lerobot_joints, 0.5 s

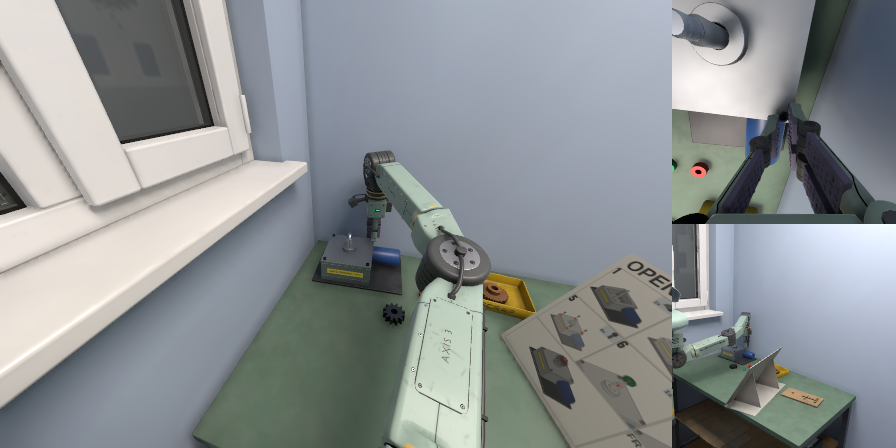R joints 16 101 -83 50 -88 100 -70, 898 101 105, 6 -1 -100, 97 24 5, 8. Torso joints 603. Base. Camera 242 27 536, 82 26 -51, 30 -95 0
{"j1.pos": 16.4, "j2.pos": 100.7, "j3.pos": -83.3, "j4.pos": 49.7, "j5.pos": -88.3, "j6.pos": 99.6, "j7.pos": -69.9, "grip.pos": 7, "t1.pos": 603.0, "forward.pos": 0.0, "left.pos": 0.0, "turn_left.pos": 0.0}

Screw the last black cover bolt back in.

{"j1.pos": 17.6, "j2.pos": 100.9, "j3.pos": -83.8, "j4.pos": 52.1, "j5.pos": -87.2, "j6.pos": 99.1, "j7.pos": -18.0, "grip.pos": 19, "t1.pos": 602.9, "forward.pos": -0.1, "left.pos": 0.0, "turn_left.pos": 0.0}
